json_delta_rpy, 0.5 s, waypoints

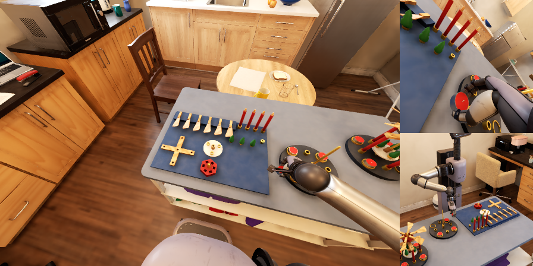R 409 -256 61, 0 1 -100, 95 -31 0, 32, tips 12 16 104, 20 61 105, 6 61 105, -8 36 47. Base. Camera 121 14 607, 58 14 -81, 23 -97 0

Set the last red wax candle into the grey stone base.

{"arm": {"position": {"x": -0.5, "y": -146.1, "z": 2.7}, "rotation": {"roll": -0.5, "pitch": -0.4, "yaw": 20.1}, "grip": 0.21, "thumb": {"thumb_x": 0.5, "thumb_y": 11.4, "thumb_z": -2.0}, "index": {"index_x": -0.6, "index_y": -5.4, "index_z": -1.0}, "middle": {"middle_x": -0.1, "middle_y": -5.8, "middle_z": -1.8}, "ring": {"ring_x": 0.0, "ring_y": 0.0, "ring_z": -0.1}}, "base": {"forward": 0.0, "left": -0.2, "turn_left": 0.0}}
